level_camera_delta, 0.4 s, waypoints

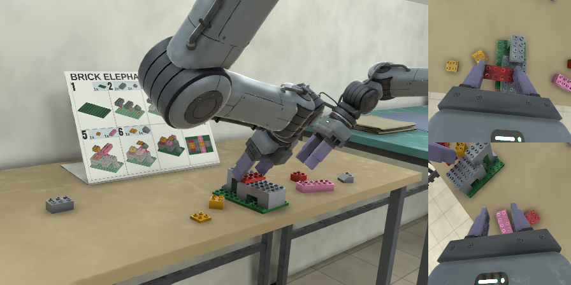R 255 283 1093, -59 80 -10, -18 -1 98, 48. L 98 280 951, -38 80 47, 77 0 64, 63. Base. Camera 367, 1 23 97, 100 -6 0

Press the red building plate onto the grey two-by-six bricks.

R528518510499482500500 L539507522500490500490 B500500500
